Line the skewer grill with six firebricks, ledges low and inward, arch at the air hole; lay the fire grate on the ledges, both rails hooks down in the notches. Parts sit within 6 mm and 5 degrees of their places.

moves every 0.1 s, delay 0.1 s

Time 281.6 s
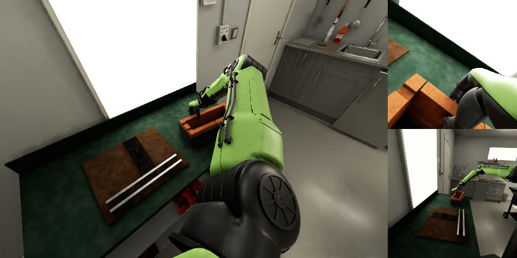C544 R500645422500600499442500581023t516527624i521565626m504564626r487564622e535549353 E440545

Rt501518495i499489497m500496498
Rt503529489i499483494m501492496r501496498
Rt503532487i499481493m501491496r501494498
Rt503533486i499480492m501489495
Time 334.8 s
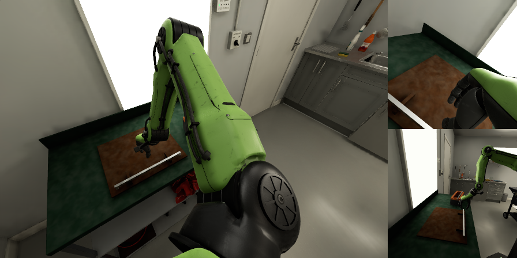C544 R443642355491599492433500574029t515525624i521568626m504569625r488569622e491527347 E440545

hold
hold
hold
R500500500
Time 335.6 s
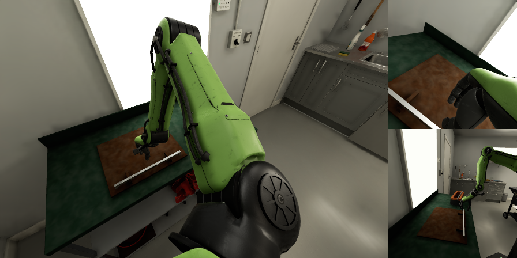C544 R442642353491599492433500574029t515525624i521568626m504569625r488569622e489526347 E440545

R500529500e493526499
R500527500e494525499
R500524500e498523500
R500522500e500522500
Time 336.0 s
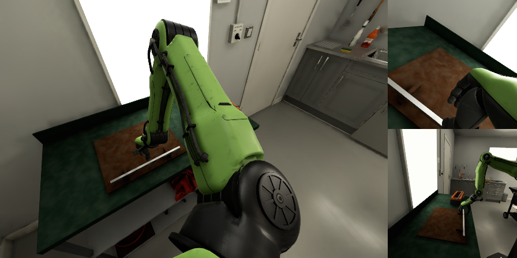C544 R443644353492599492433500574029t515525624i521568626m504569625r488569622e488527346 E440545

R500522500e500522500
R500523500e499522500
R500522500e500522500
R500520500e503521501
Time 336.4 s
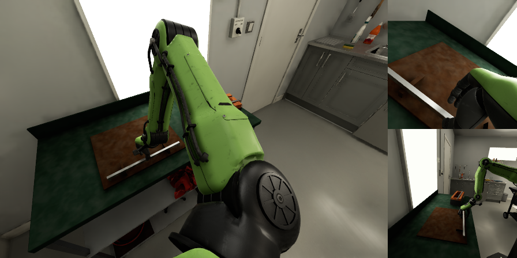C544 R442644353492599492433500574029t515525624i521568626m504569625r488569622e488527346 E440545

R500514500e507517501
R500506500
hold
R500499499
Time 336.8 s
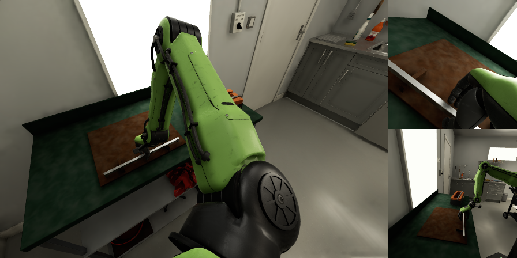C544 R442642353491599492433500574029t515525624i521568626m504569625r488569622e490527346 E440545

hold
hold
Rt500503500i500496500m500498500r500498500
Rt500505500i500494500m500496500r500495500
Rt500505500i500494500m500496500
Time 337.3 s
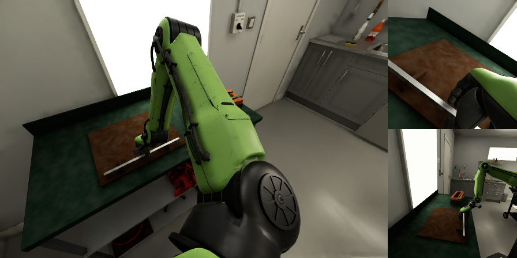C544 R442642353491599492433500574027t515525624i521567626m504568625r488568622e490527347 E440545

Rt500505500i500493500m500495500r500495500
Rt500504500i500494500m500496500r500495500
Rt500504500i500497499m500495500r500495500
Rt500504500i500499499m500495500r500495500
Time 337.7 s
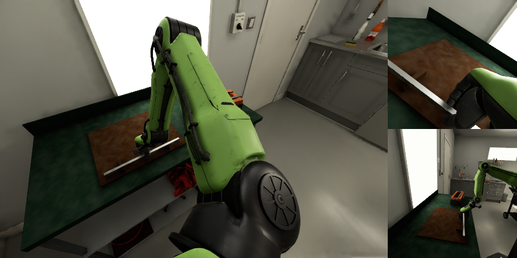C544 R442642353491599492433500574015t515532624i521560626m504562625r488562622e490527347 E440545

Rt500505500m500495500r500495500
Rt500499500m500495500r500495500
Rt500501500m500499500
Rt501509497i500495498m500499498
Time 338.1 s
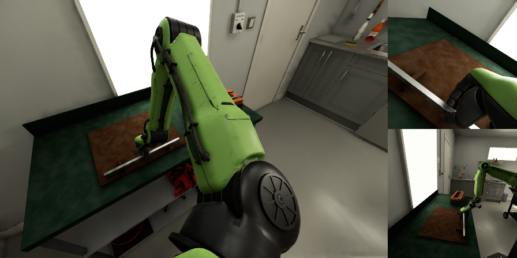C544 R442642353491599492433500574010t515534625i521560626m504558626r488556622e490527347 E440545

Rt502519494i499491497m500497498
Rt502525490i499487495m500494497r500497499
R500500500t502523491r500496498
hold
hold
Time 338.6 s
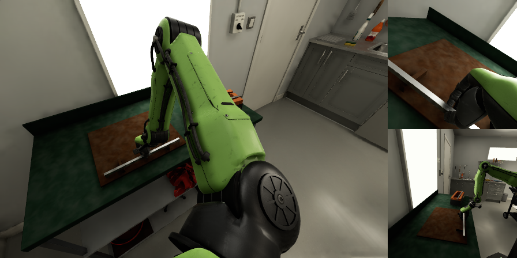C544 R443642353491599492433500574007t515536624i521559625m504557625r487555622e490527347 E440545

hold
hold
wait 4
Rt503522492i500490497
hold
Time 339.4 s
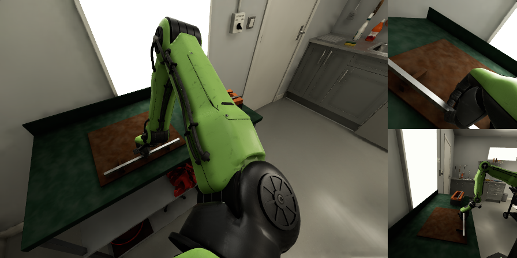C544 R443642353491599492433500574007t515536624i521559625m504557625r487554622e490527347 E440545

hold
Rt502521491
Ri499489496
Rt501521491
hold
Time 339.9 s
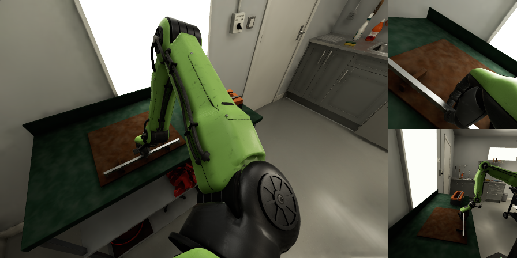C544 R443642353491599492433500574007t516537624i521559625m504557625r487554622e490527347 E440545

hold
hold
R500499500
R500494500e500494500
R500486500e499486500
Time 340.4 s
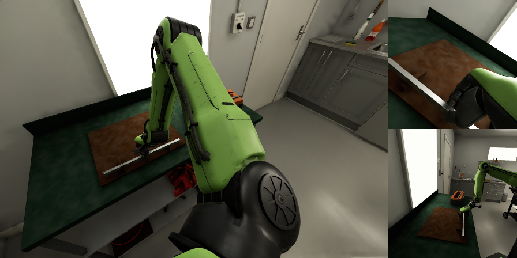C544 R443642353491599492433500574007t516537624i520559625m504557625r487554621e490527347 E440545

R500478500e501479500
R500471499e507475501
R500469499e509474502
R500472500e505476501
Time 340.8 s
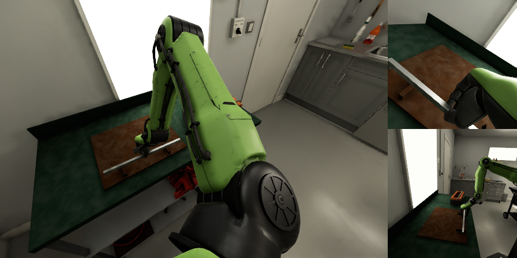C544 R443641353490599492432500574007t516537624i520560625m504557625r487554621e491528347 E440545

R500475500e502477500
R500476500e501478500
R500477499e499478500
R500477499e498478500
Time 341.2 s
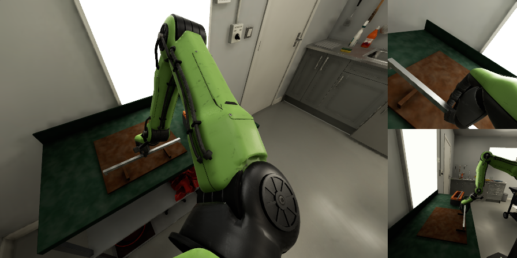C544 R443640353490599492432499574007t516537624i520560625m504557625r487554621e492527347 E440545

R500477499e499478500
R500479500e497479499
R500485500e493483499
hold
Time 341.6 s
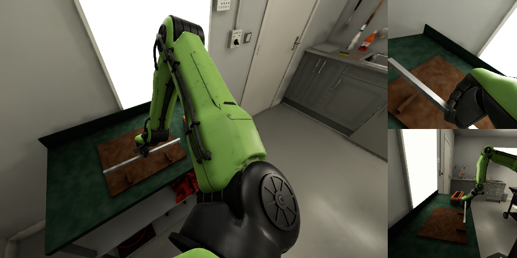C544 R443641353491599492433500574007t516537624i520560625m504557625r487554621e491528347 E440545

hold
R500500499
hold
hold
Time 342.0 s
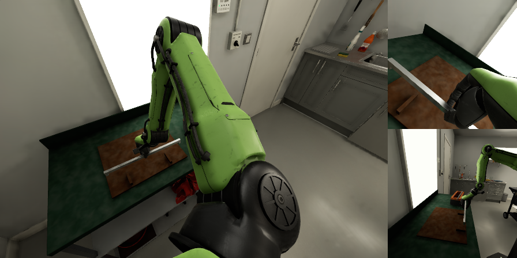C544 R443642353491599492433500574007t516537624i520560625m504557625r487554621e490527346 E440545

hold
B507500494
B520500482
B536499468
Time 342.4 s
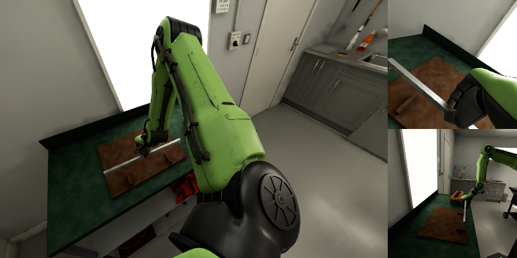C544 R442642353491599492433500574007t516537624i520560625m504557625r487554621e489527347 E440545

R498502503 B548498458
B553498454
B551498457
B543499463
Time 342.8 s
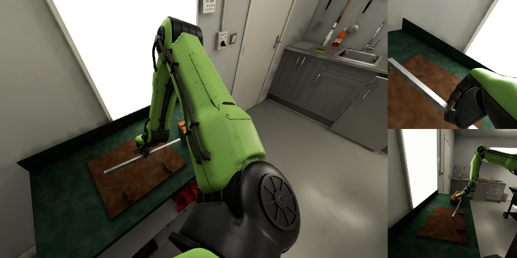C545 R443642353491599492433500574007t516537624i520560625m504557625r487554621e492527345 E440545

B529499474
R502498497 B513500488
hold
R502497497
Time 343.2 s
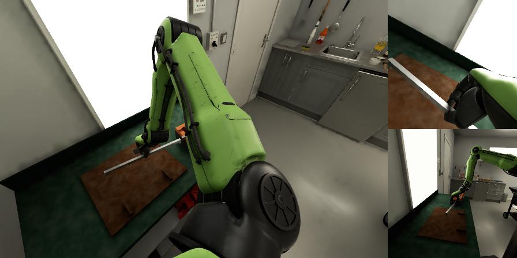C545 R443643353491599491433500574007t516537624i520560625m504557625r487554621e491527346 E440545

hold
hold
hold
hold
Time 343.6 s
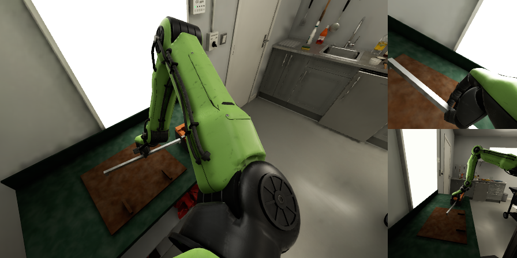C544 R443642353491599492433500574007t516537624i520560625m504557625r487554621e490527347 E440545

hold
hold
hold
R500497510501500500500
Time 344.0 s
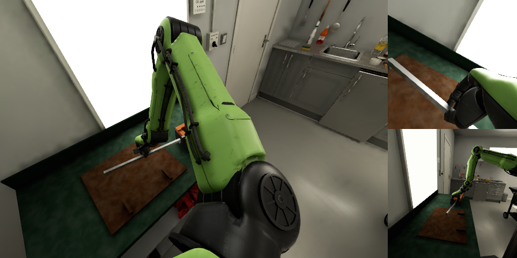C544 R443642353491599492433500574007t516537624i520560625m504557625r487554621e490527347 E440545

R501495522501500501500
R503491535502500501500
R506489543503500502500
R509487547504499502500
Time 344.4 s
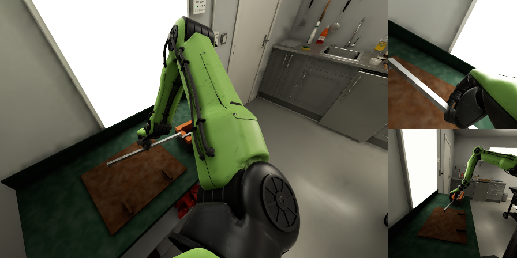C544 R443640365489599494432497574007t516537624i520560625m504557625r487554621e497528349 E440545

R511487547504499502500
R515488545503499502500
R519488544503499502500
R523489543504500502500
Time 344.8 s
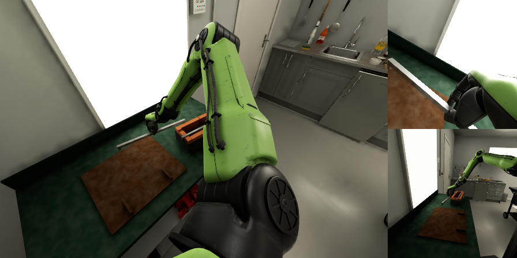C544 R449635385486599498431492572007t516537624i520560625m504557625r487554621e513531352 E440545

R526490541504500502500
R529491539504499502500
R532492536503499501500
R535495533503499501500
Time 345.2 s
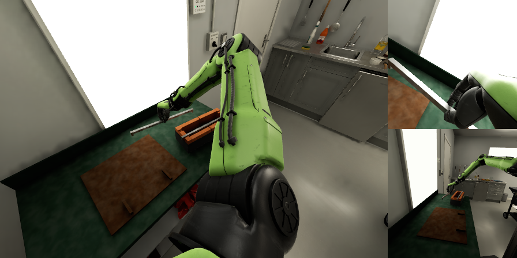C544 R461631403483598503431486571007t516537624i520560625m504557625r487554621e528537352 E440545

R538497531504499502500
R540500528504499503500
R542502526503499503500
R544505521503499502500
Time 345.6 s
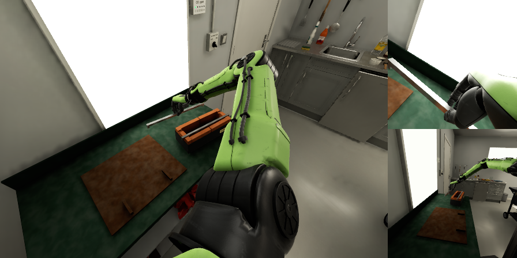C544 R478631416479598507430480569007t516537624i520560625m504557625r487553621e541546351 E440545

R545508517504499502500
R546511512504499502500
R546513508503499502500
R540514504503499502500
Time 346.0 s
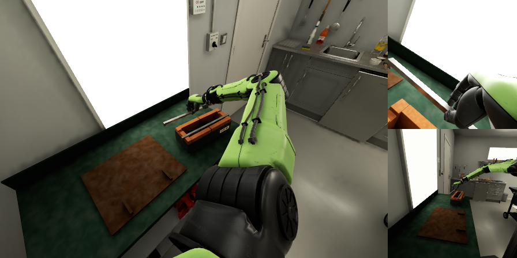C544 R498636423476596512430474566007t516537624i520560625m504557625r487553621e551557347 E440545

R532513502502499501500
R522509500502499501500
R514505499
R507502498
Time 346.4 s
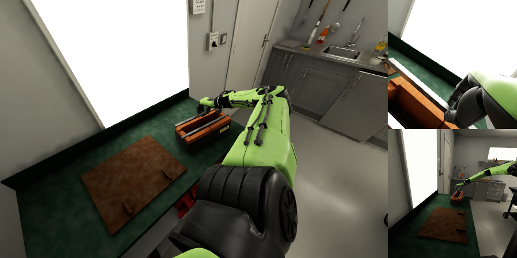C544 R511641424473595514429471564007t516537624i520560625m504557625r487553621e557566343 E440545

hold
hold
hold
R498498499501499500500
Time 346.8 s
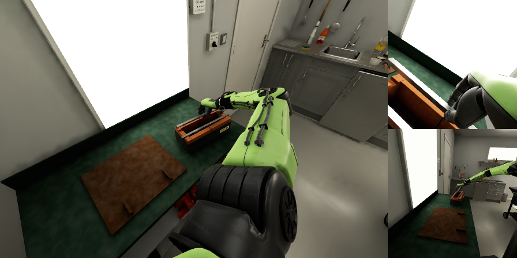C544 R512642424473595514429471564007t516537624i520560625m504557625r487553621e557567343 E440545

R497498499502498500500
hold
hold
hold
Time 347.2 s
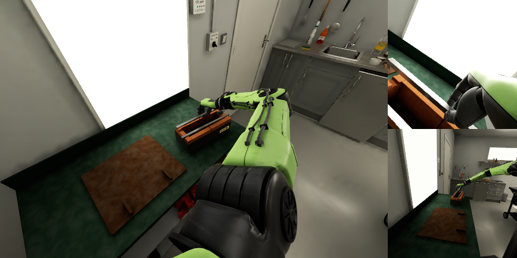C544 R511642424473595515428470563007t516537624i520560625m504557625r487553621e557568342 E440545

hold
Rt502520492
R499497500
Rt501521492i500491497
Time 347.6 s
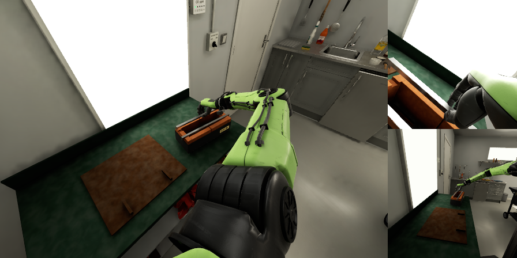C544 R511642424473595515428470563007t516537624i520560625m504557625r487553621e557568342 E440545

hold
Rt499521492
Rt499521491
hold
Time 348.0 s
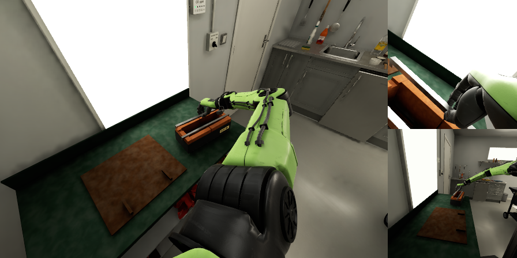C544 R511642424473595515428470563007t516537624i521560626m504557625r487553621e557568342 E440545

R501499499501499500500
R501499499502498500500
hold
hold
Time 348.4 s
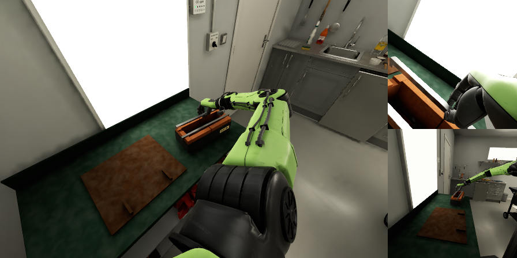C544 R511642424473595516427469561007t516537624i521561626m504557625r487553621e558568342 E440545

R500499499502499500500
R499499499503498499500
hold
R500498500
